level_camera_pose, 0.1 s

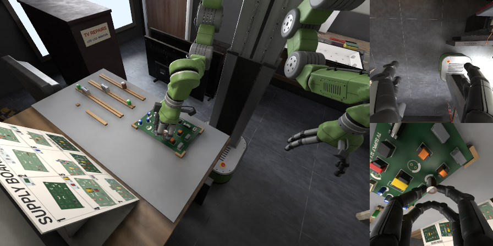R -63 510 388, -30 95 -6, 18 0 -98, 15, tips 19 -14 146, 18 17 146, -18 5 143, -18 -5 143. L 438 462 273, 0 100 0, -82 0 57, 126, tips 18 74 147, 18 -74 147, -18 -74 147, -18 74 147. Base. Camera 579, 4 76 65, 100 -5 0
R484628347470595494518500402015t500500500i500500500m500500500r500500500 L610615318500600500418500557126t500500500i500500500m500500500r500500500 B500500500

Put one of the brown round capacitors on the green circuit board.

R484628347470595494518500402000t500522489i500467483m500478487r500522487
